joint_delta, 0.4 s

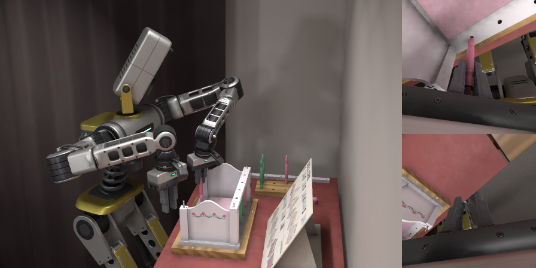R joints 119 68 -102 101 -76 102 -130, 411 -350 282, 0 1 -100, -28 -96 -1, 21. L joints 111 33 -115 130 107 -76 58, 264 126 141, -20 12 -97, -51 -86 0, 13. Torso joints 370. Base. Camera 1107 -1484 951, -43 84 -32, 89 45 -3

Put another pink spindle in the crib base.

L495499496500491504503488 B500500500
